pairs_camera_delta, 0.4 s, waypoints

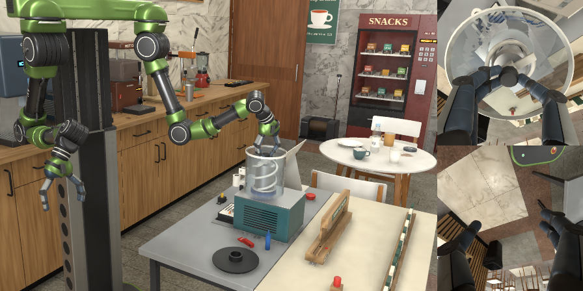R -515 187 1388, 10 98 16, 73 -18 66, 100, tips 0 -59 145, 12 58 147, -12 58 146. L 201 37 1752, -6 96 28, 96 -3 30, 24, tips 0 20 144, 12 -22 146, -12 -20 146. Base. Camera 1623, 3 -96 -29

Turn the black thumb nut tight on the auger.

R: position x=+0 y=+0 z=+0 rotation rx=-0.1 ry=+0.0 rz=+0.0 grip=+1 thumb thumb_x=+0 thumb_y=+0 thumb_z=+0 index index_x=+0 index_y=+0 index_z=+0 middle middle_x=+0 middle_y=+0 middle_z=+0 | L: position x=+0 y=+0 z=-1 rotation rx=-0.6 ry=+11.0 rz=+3.6 grip=-15 thumb thumb_x=+0 thumb_y=-14 thumb_z=-5 index index_x=+0 index_y=+14 index_z=-4 middle middle_x=+0 middle_y=+13 middle_z=-4 | base forward=+0 left=+0 turn_left=+0.0
